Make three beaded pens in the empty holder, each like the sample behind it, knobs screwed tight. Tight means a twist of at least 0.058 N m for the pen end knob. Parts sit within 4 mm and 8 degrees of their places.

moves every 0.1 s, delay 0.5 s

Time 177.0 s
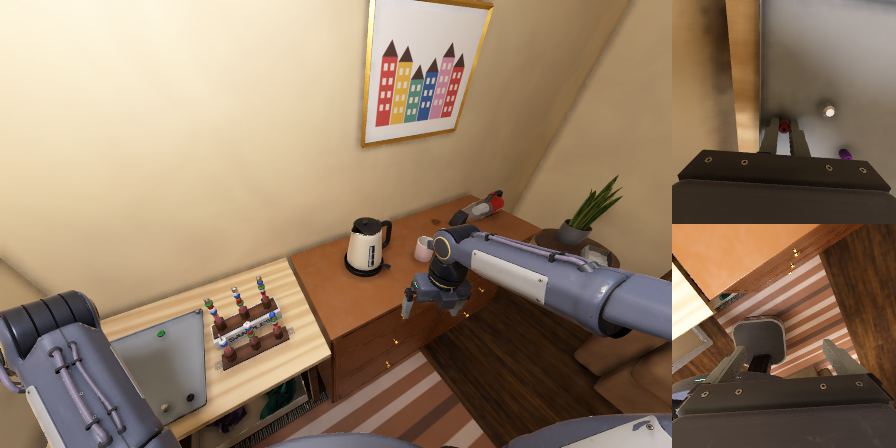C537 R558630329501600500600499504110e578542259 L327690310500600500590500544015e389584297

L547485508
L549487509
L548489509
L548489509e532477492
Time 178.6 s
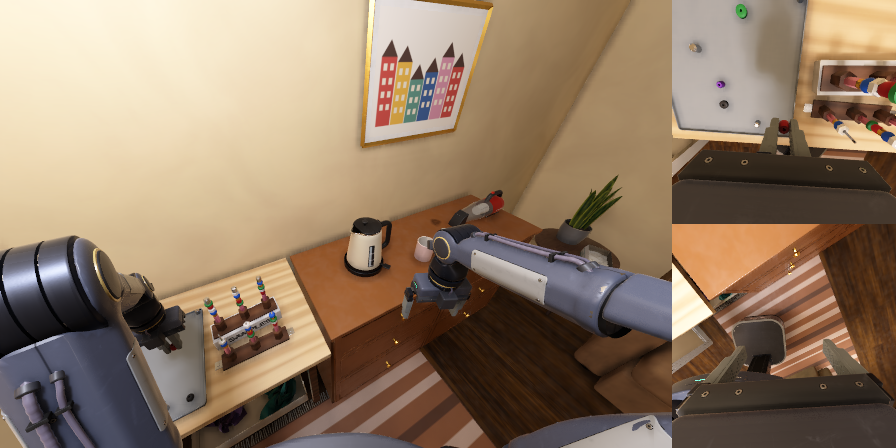C537 R558630329501600500600499504110e578542260 L397654324499600500590500544015e436544280

L505514502
hold
hold
L500501499
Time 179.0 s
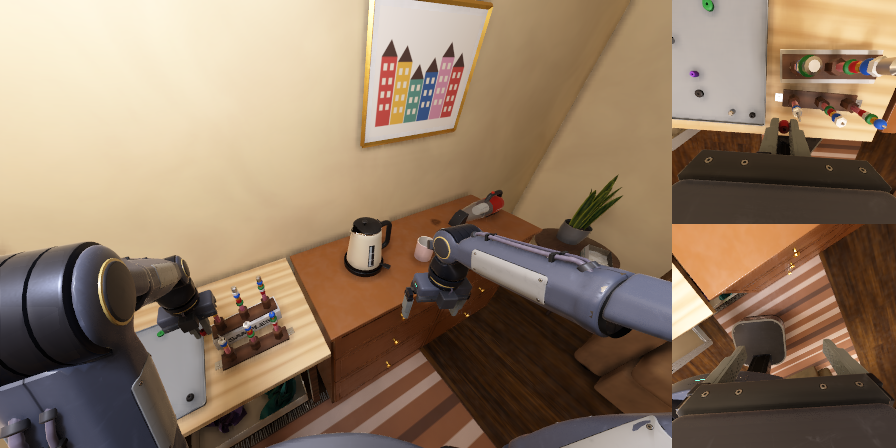C537 R558630330500600500600500504110e577542260 L415648330499600500590500544015e444542277

hold
L499502499
L499502500
hold
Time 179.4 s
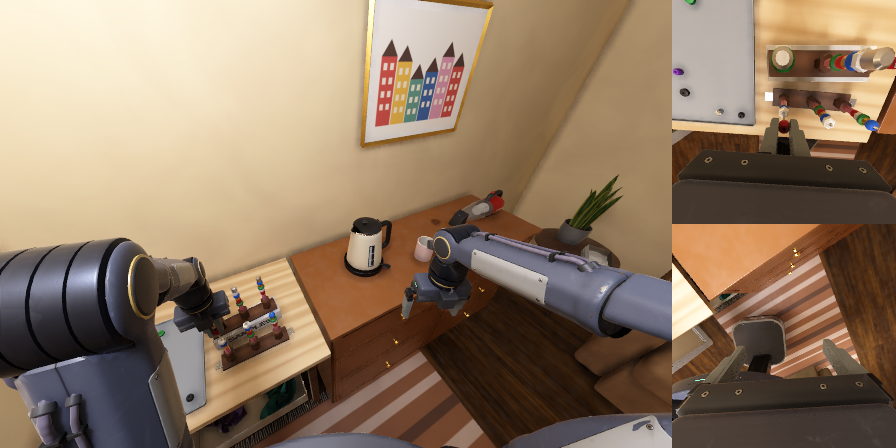C537 R558630329500600500600500504110e577542259 L418653331500600500590500544015e445543279

hold
L500501499
hold
L500502499
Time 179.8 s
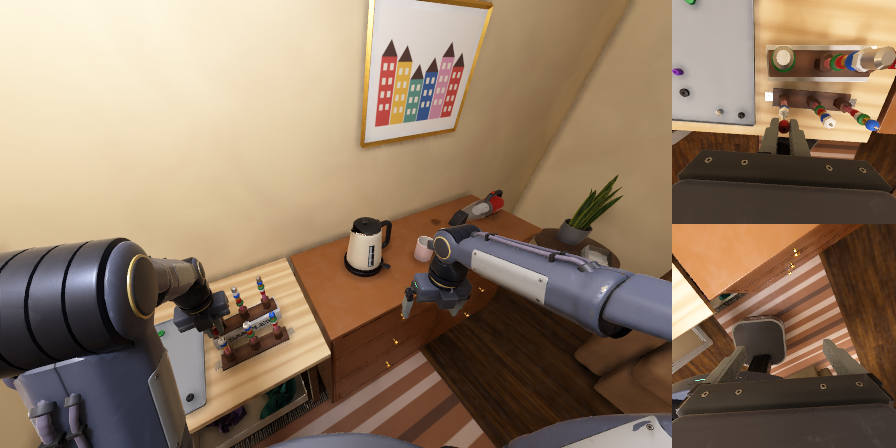C537 R558630329500600500600500504110e577542259 L418653331500600500590500544015e445543280

L500504499
L500505498
L500505499
L500505499
L499505499
L499504499
hold
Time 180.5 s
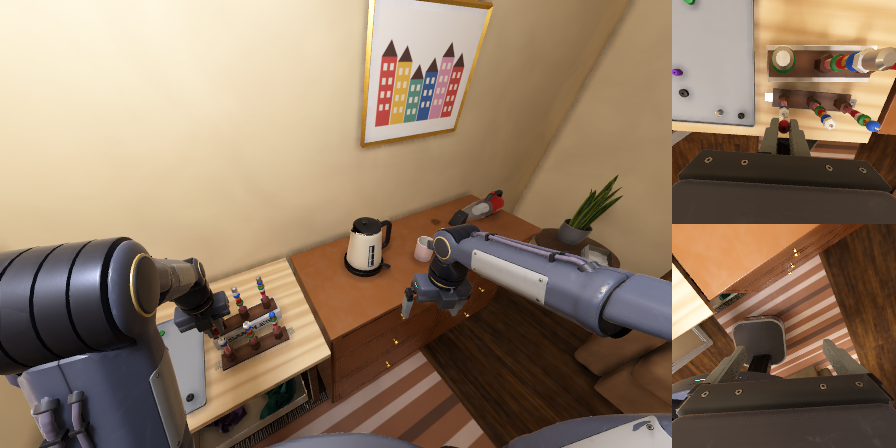C537 R558630329500600500600500504110e577542259 L418654331500600500590500544015e445543280

hold
L500509499
L500516499
L500517499
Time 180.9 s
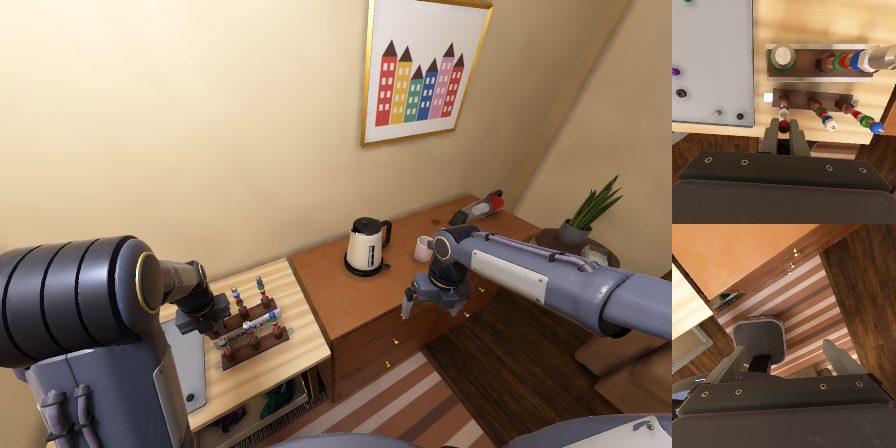C537 R558630329500600500600500504110e577542259 L418656331500600500590500544015e445544282

L500514499500500500510
L500509499500500500508
hold
hold
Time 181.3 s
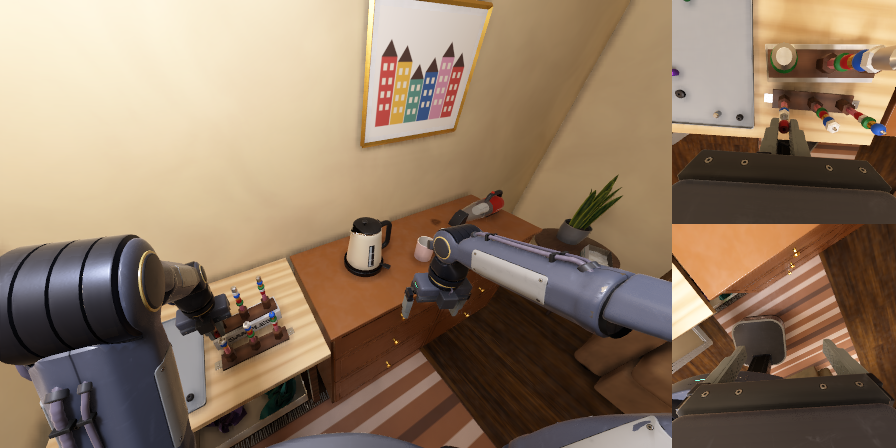C537 R558630329500600501600500504110e577542260 L418658331500600500590500544015e445545284

L500498499
L500484499e505493486
L498469500500500500508
L488462500
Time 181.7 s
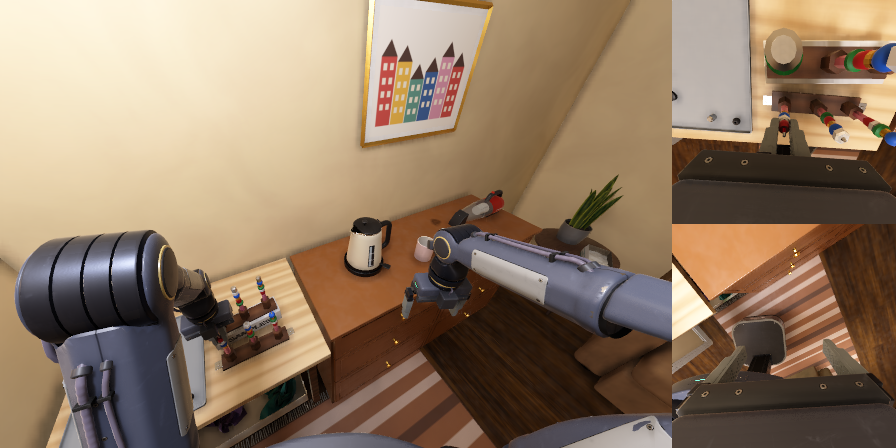C537 R558630329500600500600500504110e577542259 L418663331500600500590500544023e444546287

L476465501
L462483503
L451503506
L448515508
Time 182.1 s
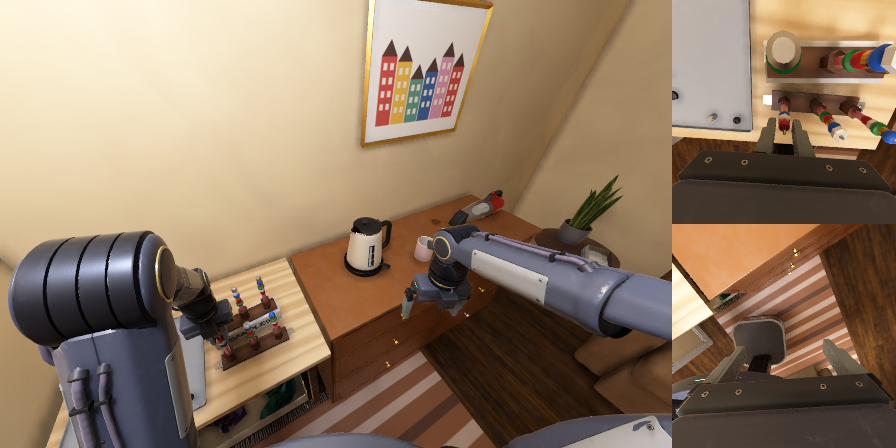C537 R558630329500600500600500504110e577542259 L418658331500600500590500544023e445544282

L449519509
L450521510
L451523512e477525532
L453524513e477528530
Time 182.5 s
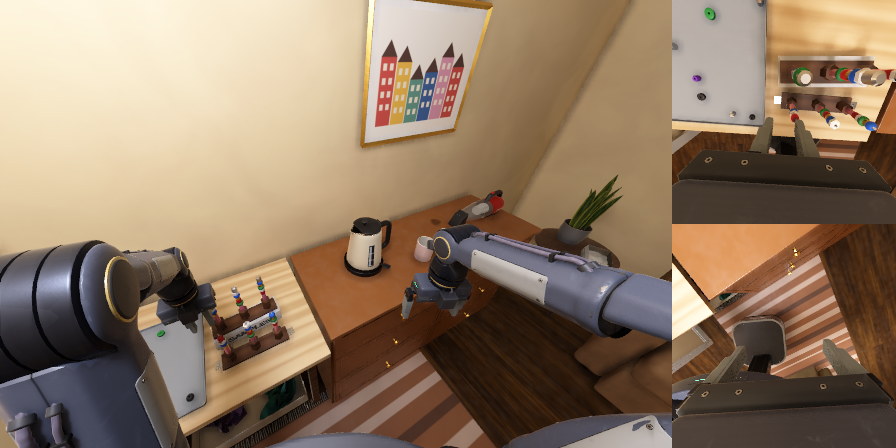C537 R558630330500600501600500504110e577542260 L405646333500600500590500544031e439544281

L455525515
L455527516
L457529516
L461533516
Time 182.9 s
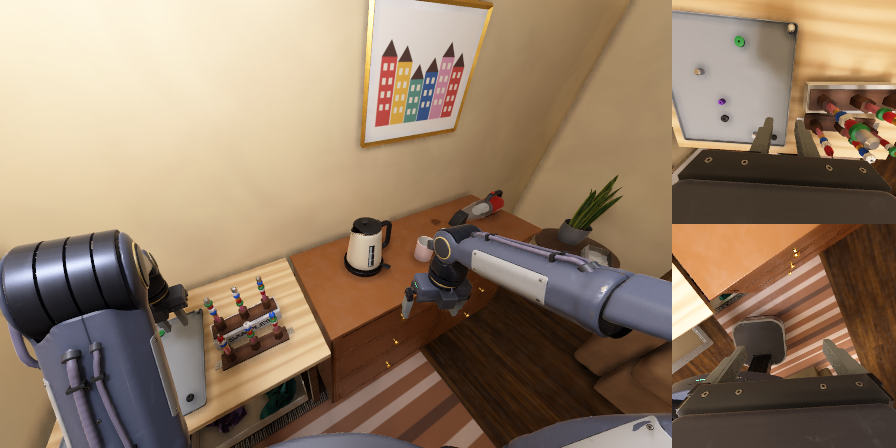C537 R558630329500600501600500504110e578542259 L383655337500600499590500544031e429554296

L467536516
L478536511
L490530506
L497517503
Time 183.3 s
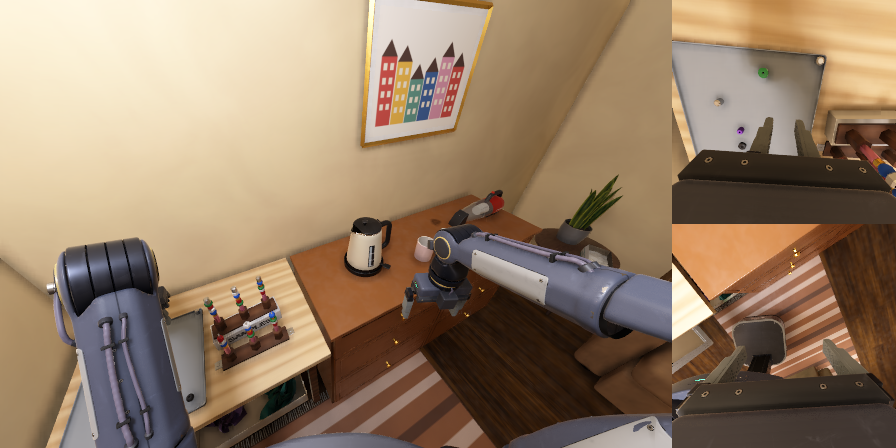C537 R558630329500600501600500504110e578542259 L363666344500600499590500544031e416570307

hold
hold
L501500499
hold
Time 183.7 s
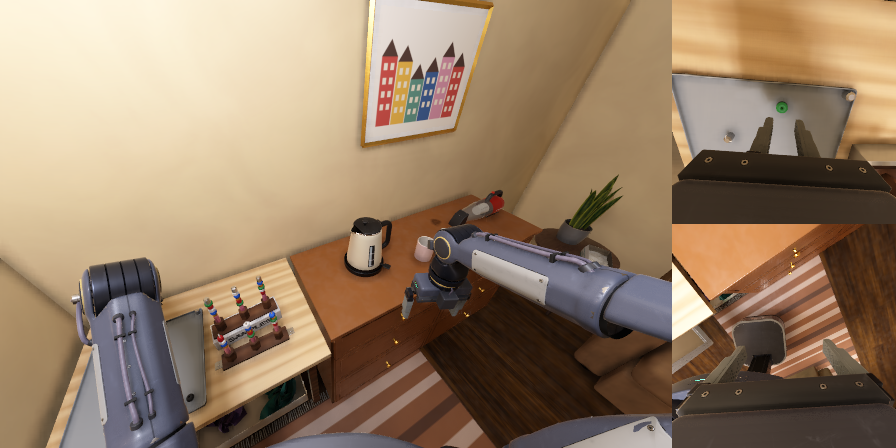C537 R558629329500600501600500504110e578542259 L351681349501600499590500544031e407585313

hold
hold
L501499499
hold
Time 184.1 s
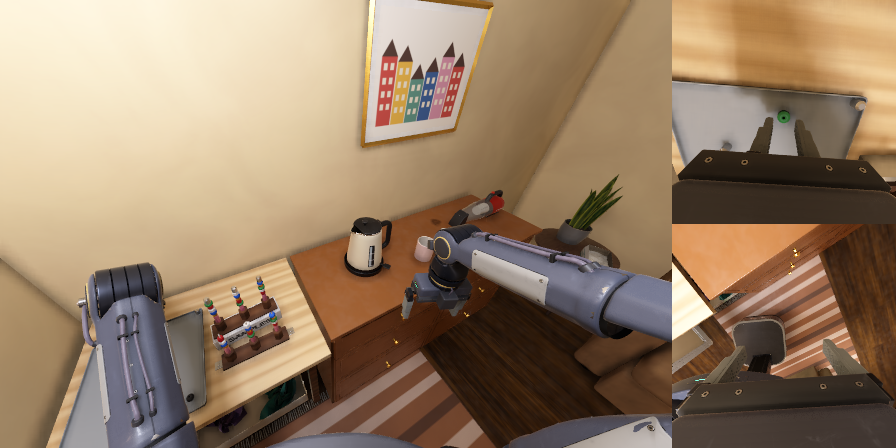C537 R558630329501600500600499504110e578542259 L351684350500600500590500544031e407586313

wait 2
L500509499
L500516499
L500518500
L501516500
L501510499
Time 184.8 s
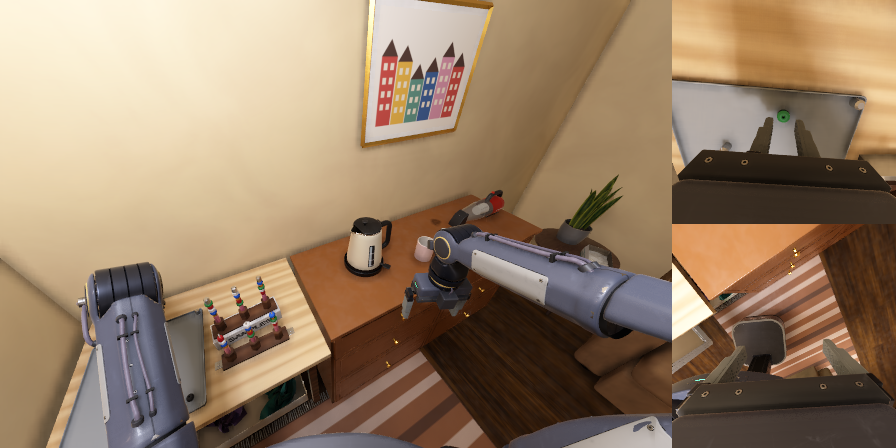C537 R558630329500600500600499504110e578542259 L351683350500600500590500544031e407585313

hold
hold
L500500499500499500469
hold
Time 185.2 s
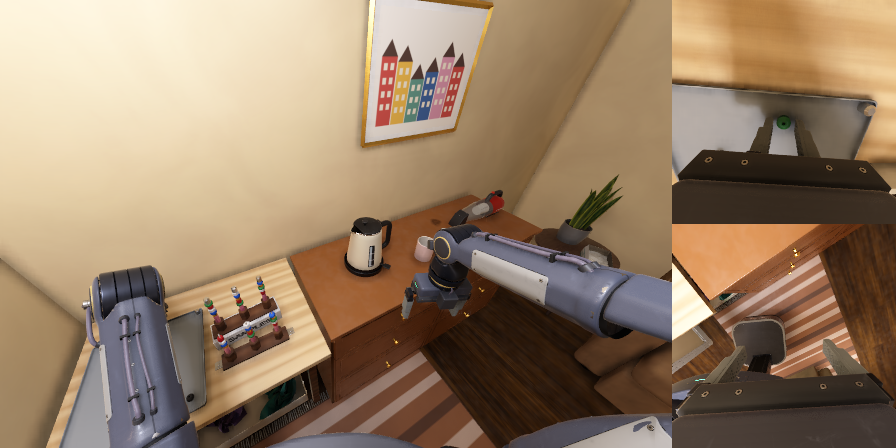C537 R558630329500600500600499504110e578542259 L351690350500600500590500544031e405590314

hold
hold
hold
hold
L501498499
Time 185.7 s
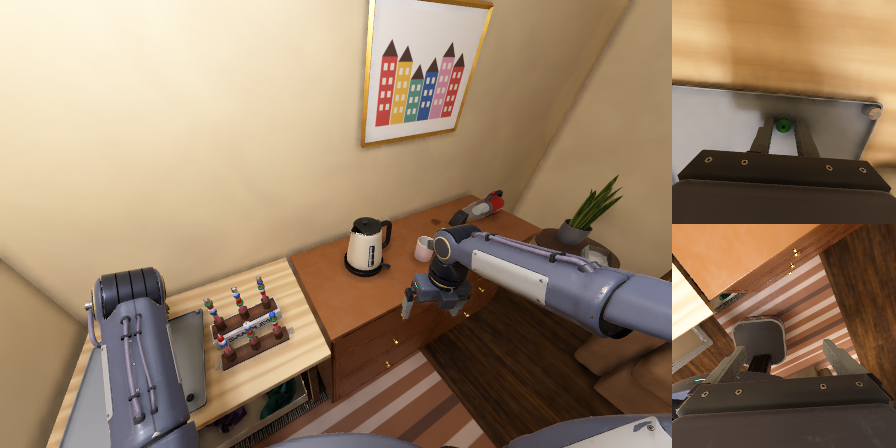C537 R558630329501600500600499504110e578542259 L351691350500600500589500545031e405590314

L501485499e506489499
L501469499e509480495
L506459496e512471490
L512454491e516464487
L524458486
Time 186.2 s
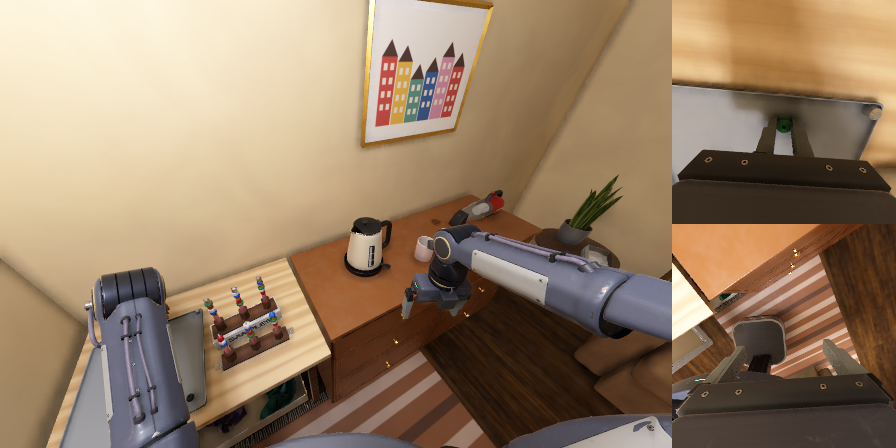C537 R558630329501600500600499504110e578542259 L351691350500600500589500545020e405590314

L533467482
L540475481
L545479481
L547482483
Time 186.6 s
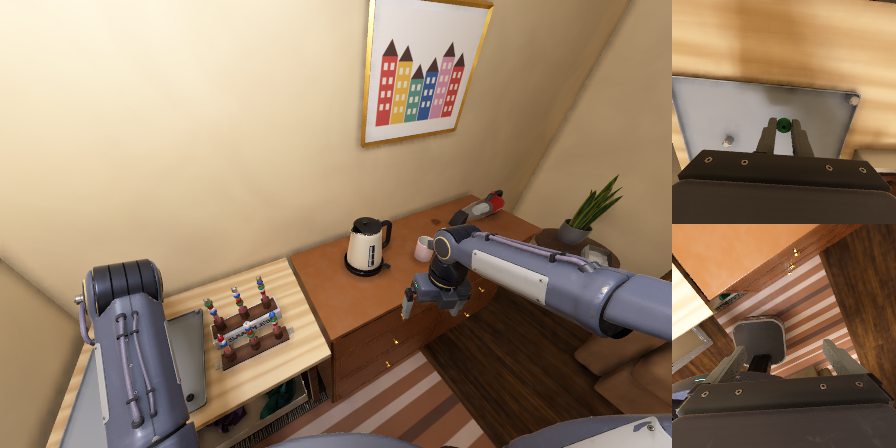C537 R558629329501600500600499504110e578542259 L353674348500600500589500545020e411578311

L547483485e529470475
L548484486e529473474
L549484488e527476472
L549485490e524479471
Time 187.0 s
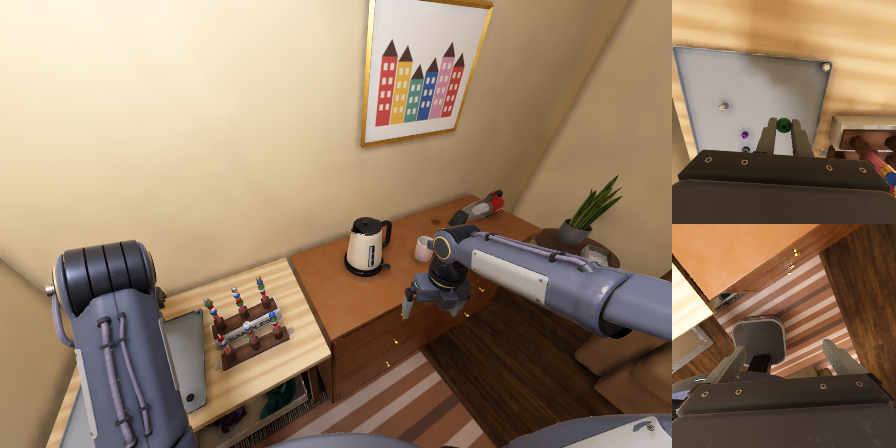C537 R558629329501600500600499504110e578542259 L369661341500600500589500545020e422561301

L549487491e522482471
L550490492e522485472
L547494493e519489477
L537505496e515495489
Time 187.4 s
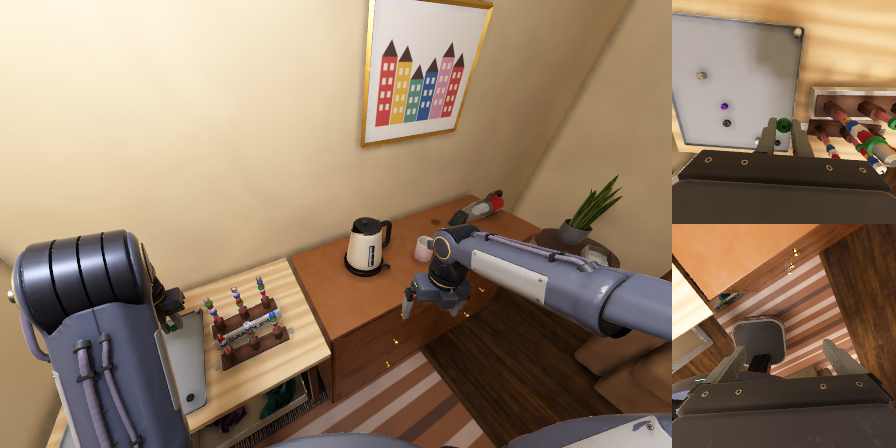C537 R558630329501600500600499504110e578542259 L390654335500600500589500545020e434549290

L522515498e509500502
L509512499e504501503
L502504499e501499499
hold
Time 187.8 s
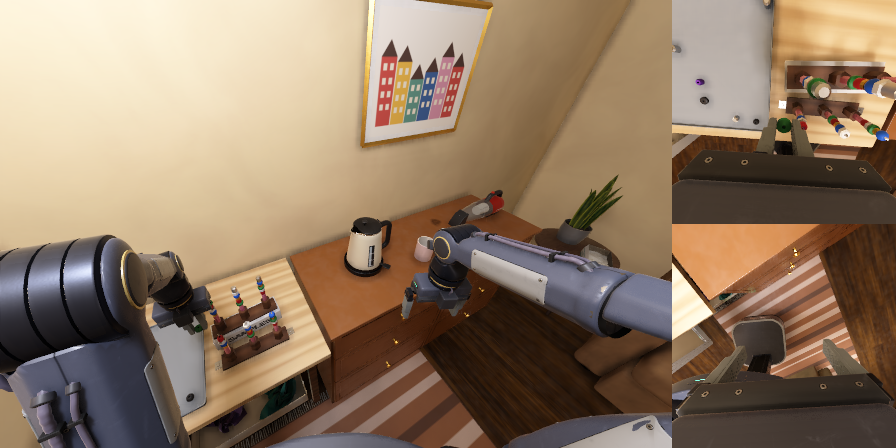C537 R558630329501600500600499504110e577542259 L412649331500600500589500545020e443542279

L500501499
hold
hold
hold
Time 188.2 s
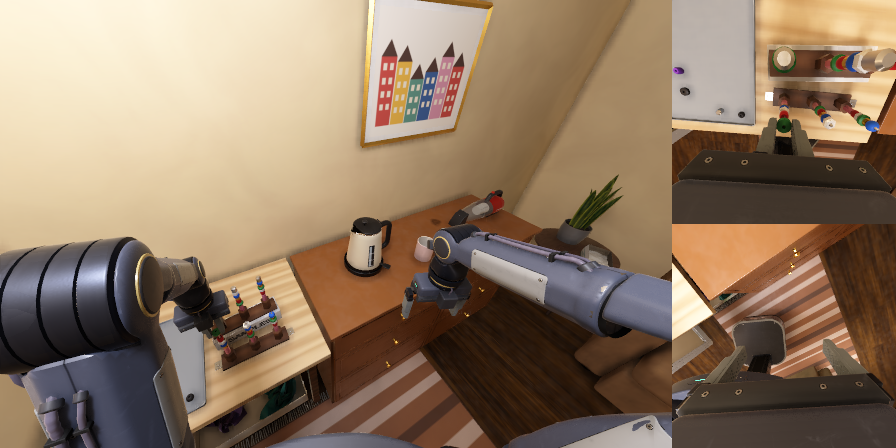C537 R558630329500600500600500504110e577542259 L418653331500600500589500545020e446543280

L499502500
hold
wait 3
L500503499501501500500
L500505498
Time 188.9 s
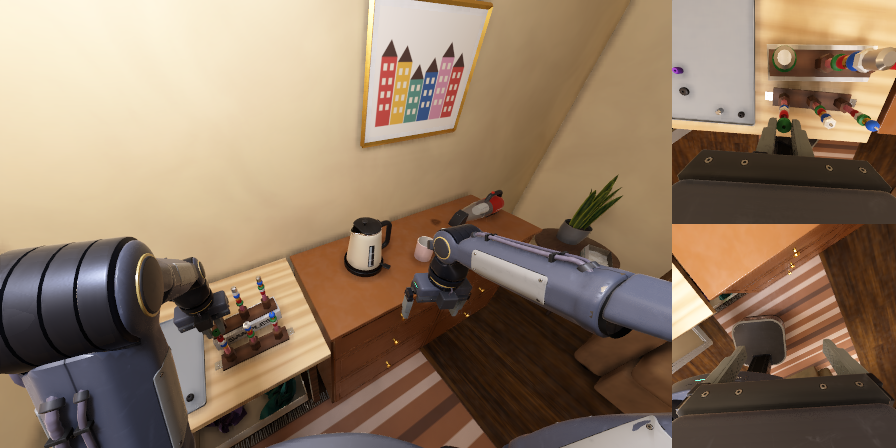C537 R558630329500600500600500504110e577542259 L418653331500600500589500545020e446543280

L500505498
L500504499
L500505500
L500505500
hold
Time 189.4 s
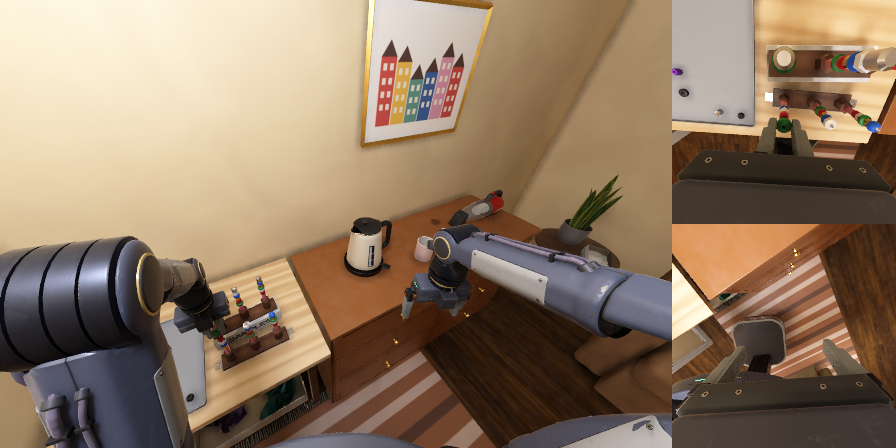C537 R558630329500600500600500504110e577542259 L418654331500600500590500544020e445543280

hold
L500501499
hold
L500502499
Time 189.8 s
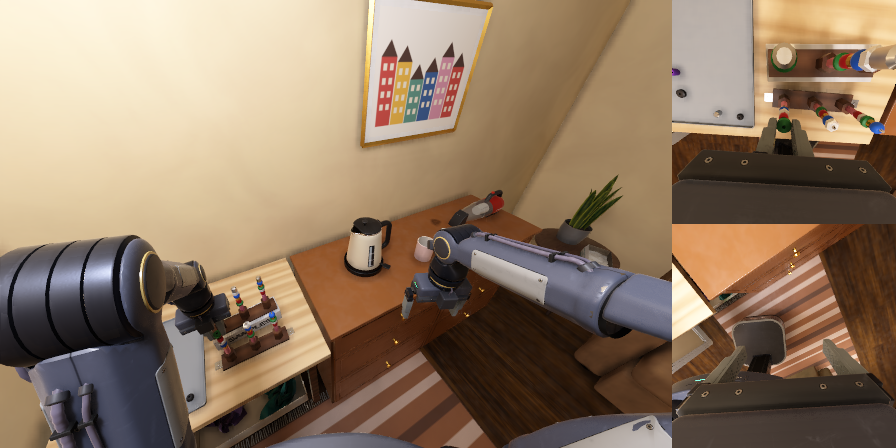C537 R558630329500600500600500504110e577542259 L418656331500600500590500544020e445544282

L500506499
L500510499500500499510
L500508499500500499509
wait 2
L500498499500500500495
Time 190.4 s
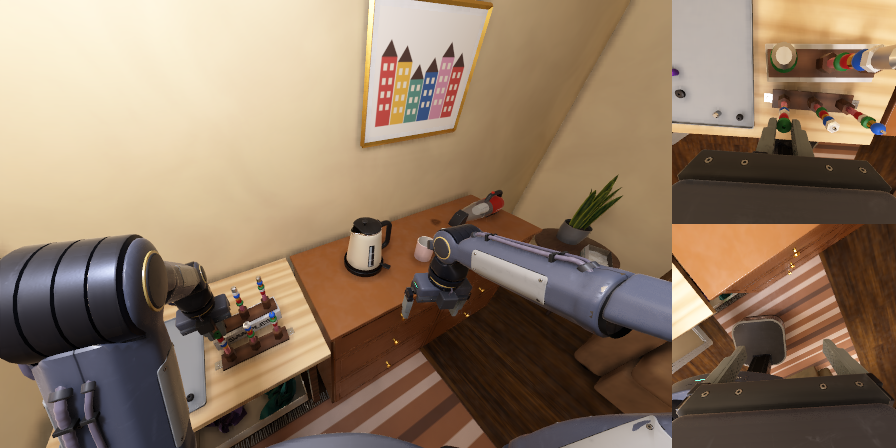C537 R558630329500600500600500504110e577542260 L418657331500600500590500544020e445544283

L500484499500499500500
L498470498500496500500
L494465491500490500500
L488469483500484500500e499490467
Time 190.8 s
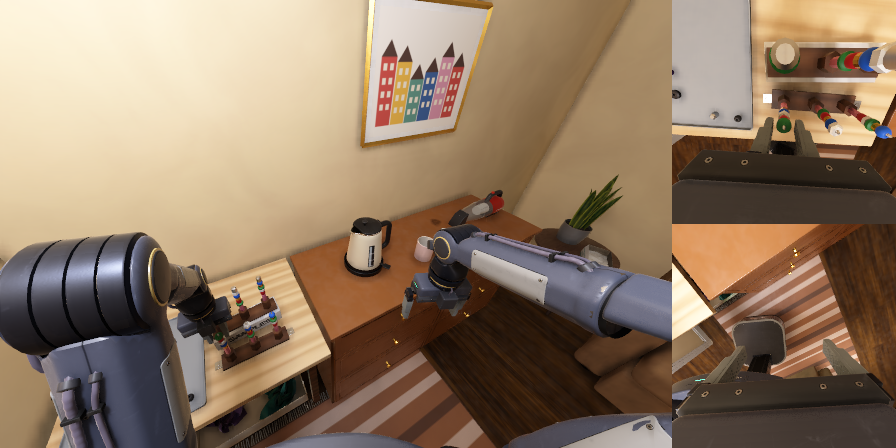C537 R558630329500600500600500504110e577542259 L418659331501600500590499544029e445545284

L482484476500482500500
L478502473499482500500
L478512475499481500500
L479517477500482500500
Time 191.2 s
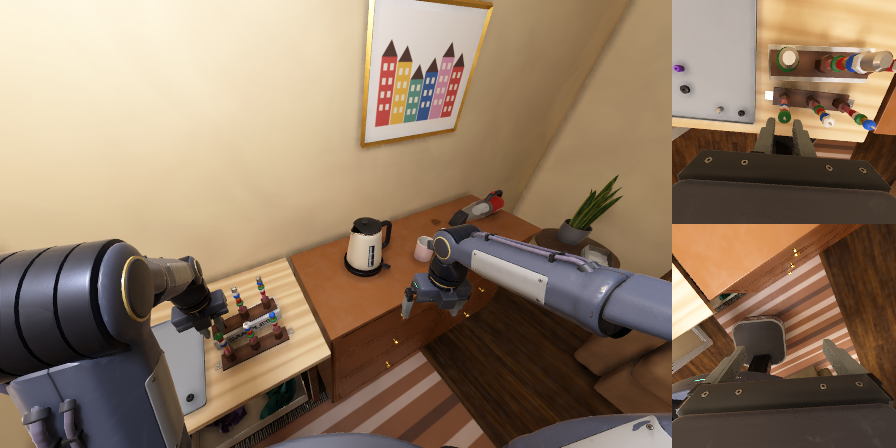C537 R558630329500600500600500504110e577542259 L417648329501600500586499551025e444541275

L481519479500482500500
L482521481500482500500
L483522482499482501500
L482522483499482501500
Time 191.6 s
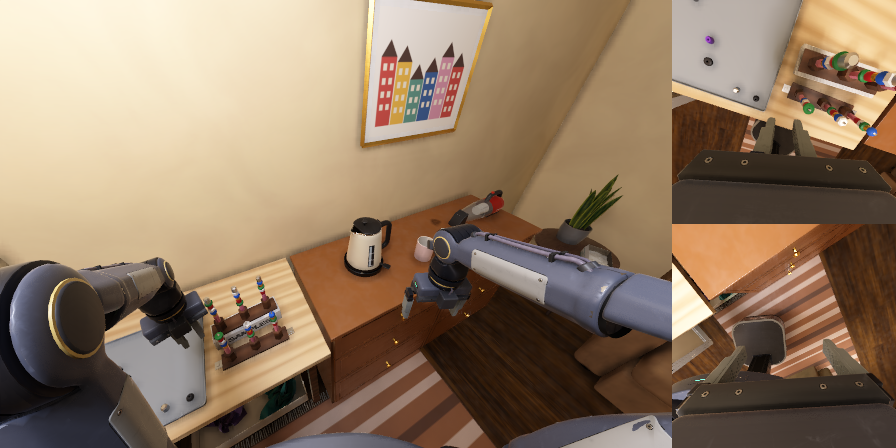C537 R558630330500600500600500504110e577542260 L408645319501600500569499573025e442539268

L482524484500482500500
L482525484501482500500
L483526485500482500500
L483528486500482500500
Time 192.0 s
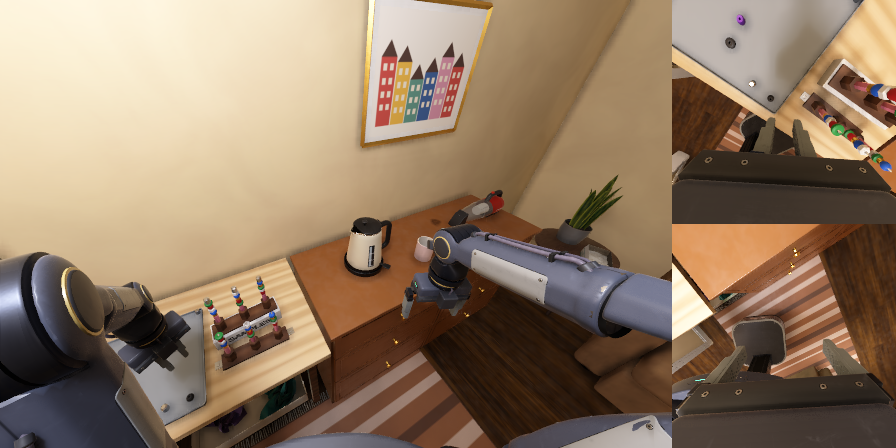C537 R558630330500600501600500504110e577542260 L400654311500600500546500589025e439541273

L483532487500482501500
L485535488500483501500
L489535491501486500500
L493529495501489500500
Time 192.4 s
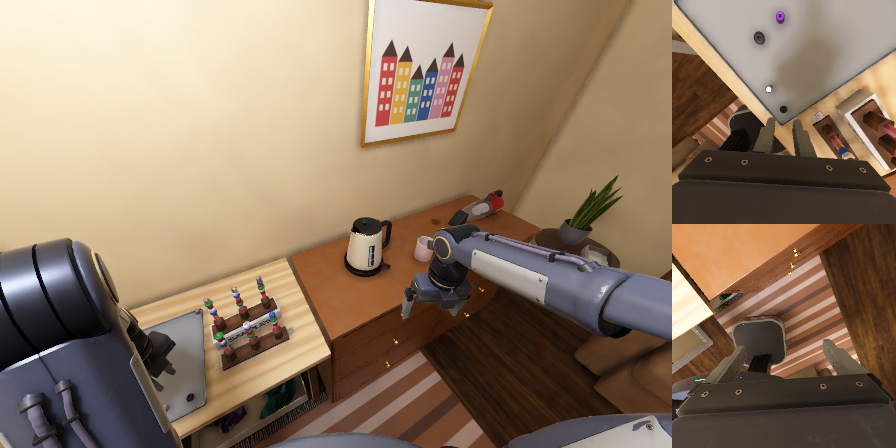C537 R558630330500600501600500504110e578542260 L392664304501600500520500598025e433545282

L497517497
L500506499
L501501499500500500500
hold
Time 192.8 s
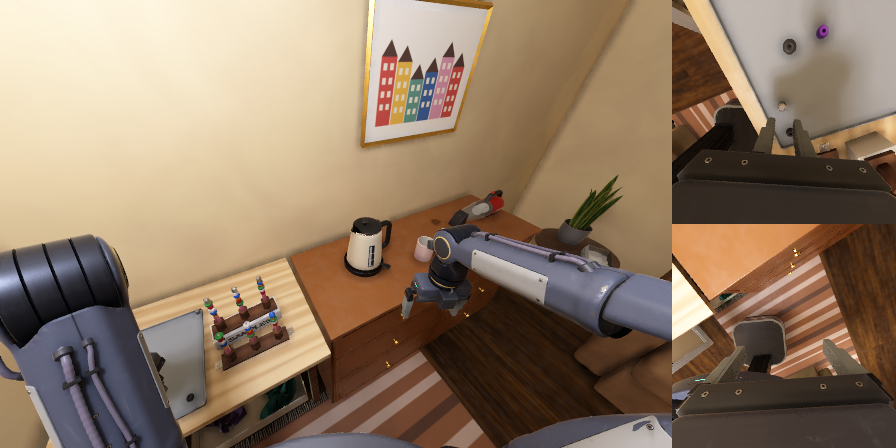C537 R558630329500600501600500504110e578542259 L386679299500600500495500600025e422553292

L500502500
L500509500
L500516499
L499519499
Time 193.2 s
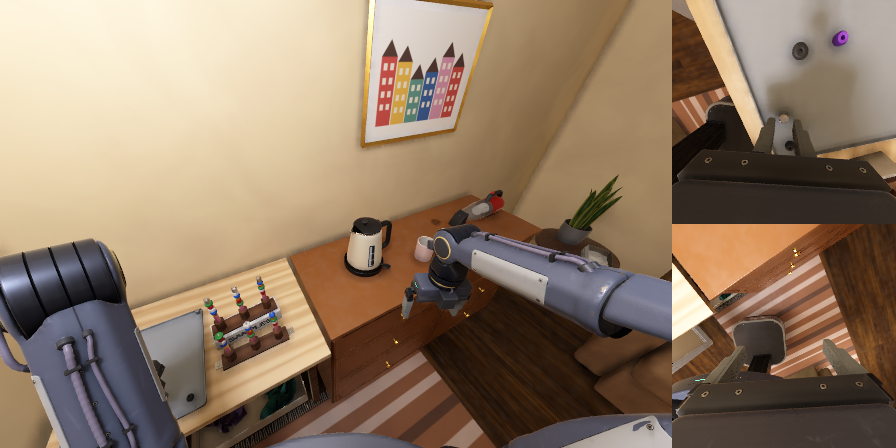C537 R558630329500600501600500504110e578542259 L385683299500600500489500599025e419556294

L500516499500500501500
L500510499
L501504499500500500500
hold
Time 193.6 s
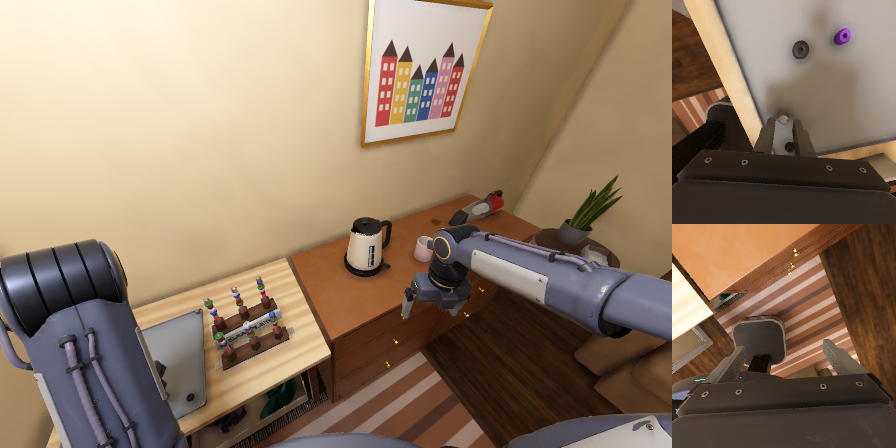C537 R558630329500600500600500504110e578542259 L385686299500600500489500599025e417558295

L500501499500500500475
hold
hold
hold
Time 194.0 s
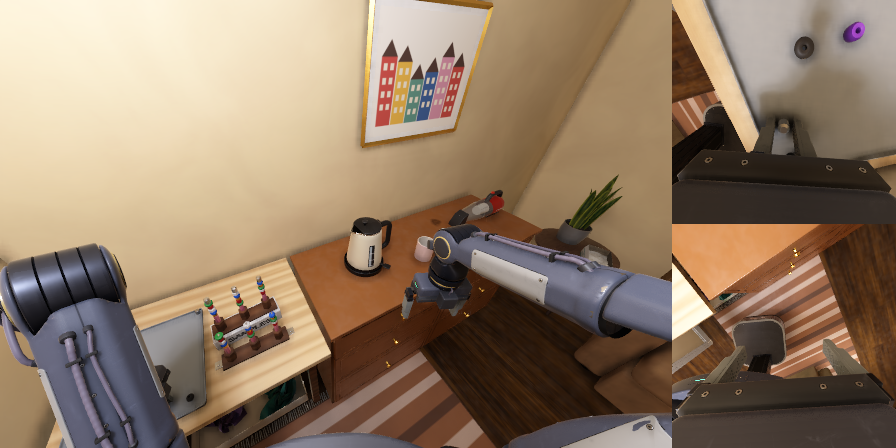C537 R558630329500600500600500504110e578542259 L385691299500600500489500599025e414561297

hold
hold
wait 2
L500498499
L500486499
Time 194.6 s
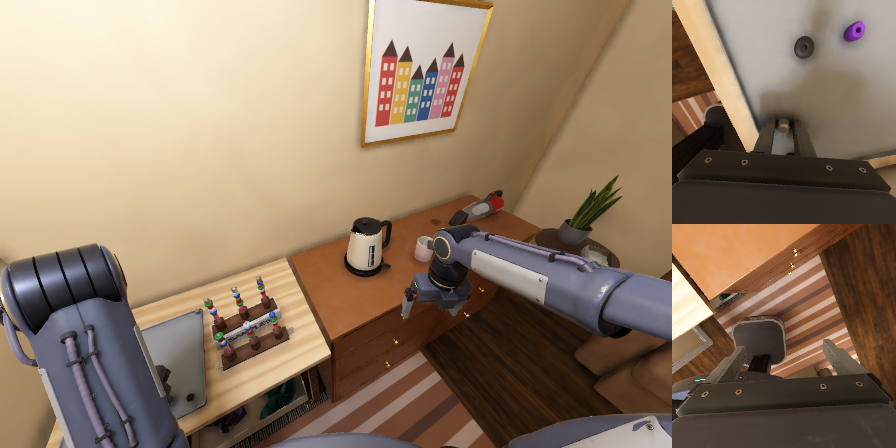C537 R558630329500600500600500504110e578542259 L385691299500600500489500599016e414561297

L503472500500499500500
L513465503500495500500
L524465508500491500500e548476488
L535472512500487500500
L542480516500485500500
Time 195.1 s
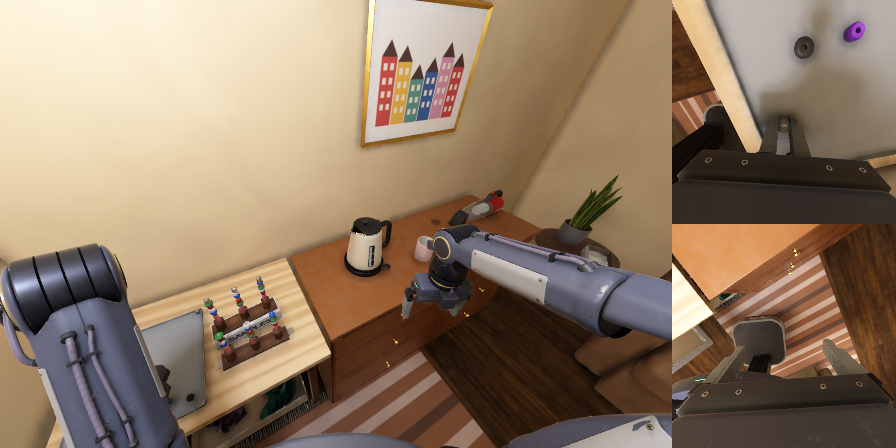C537 R558630329501600500600499504110e578542259 L385689299500600500489500599015e416559296

L544486517500484500500
L545488519500484499500
L544489519500483499500
L542490519500483500500
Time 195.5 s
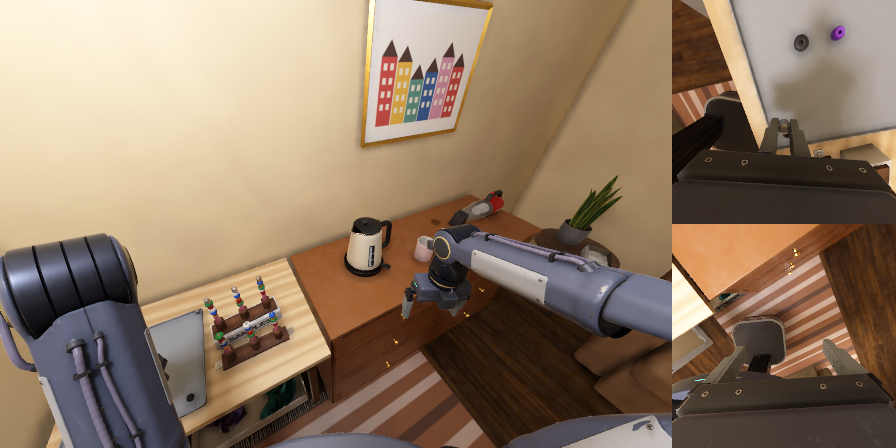C537 R558630330501600500600499504110e578542260 L392674302500600500480500598015e434549291

L541490520500483500500
L539489521500482499500
L537488521500482499500
L537488522500483499500e544514489
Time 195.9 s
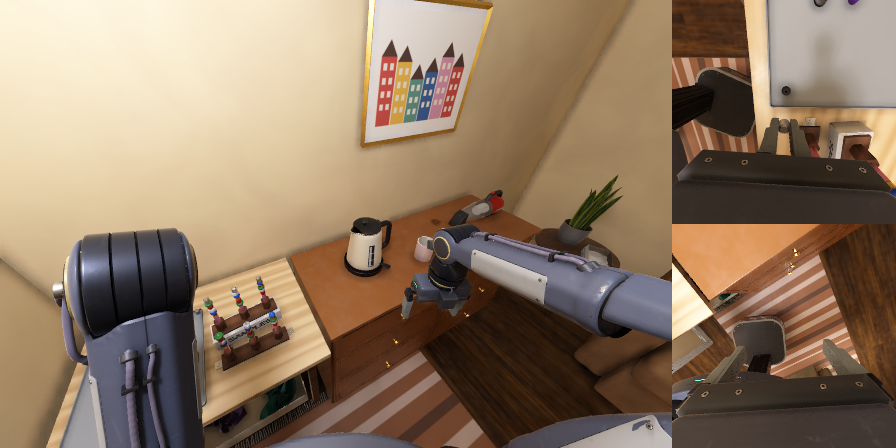C537 R558630330501600500600499504110e577542260 L411667310500600500457500590015e456548289

L536486524500483500500e540515488
L535483526500483500500e533514488
L531480529501484500500e526513492
L527478532501484499500
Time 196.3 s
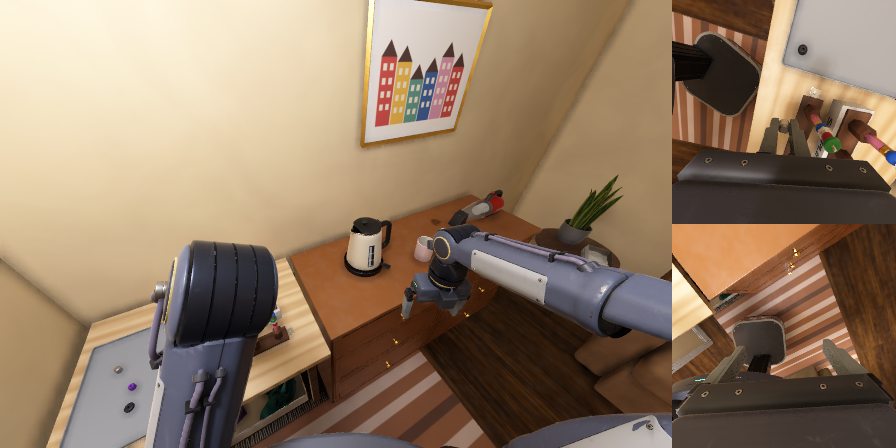C537 R558630329501600500600499504110e577542259 L429662319500600500434500575015e478552285

L518477535500485499500
L508479535500486500500
L499497525500490500500
L495514513501493499500
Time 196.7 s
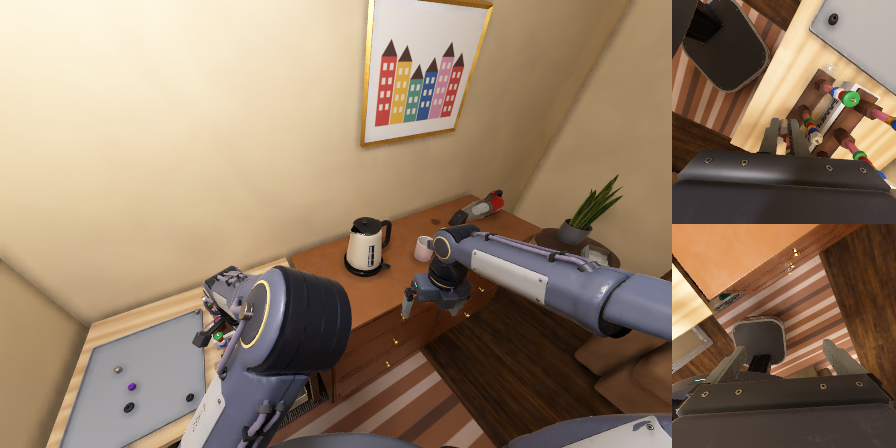C537 R558630329500600500600500504110e577542259 L445654330499600499417500556015e493558281

L495514504
L498506499500499500500
hold
hold
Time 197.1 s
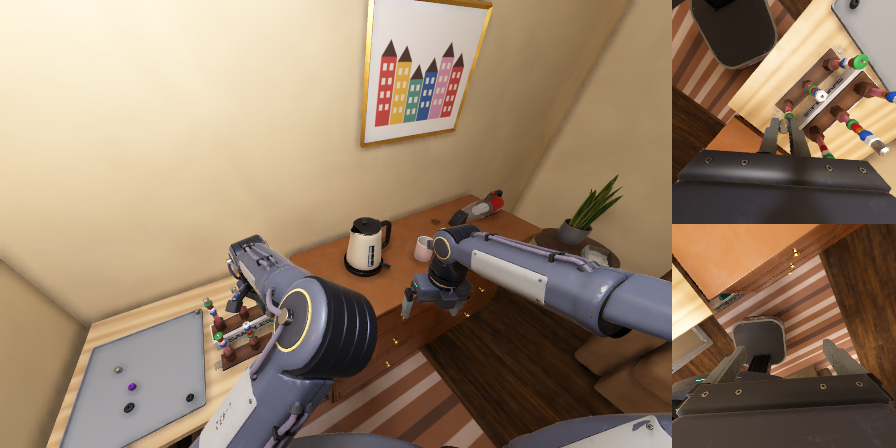C537 R558630329500600500600500504110e577542259 L452645345499600499407500537015e496563286

hold
hold
hold
hold
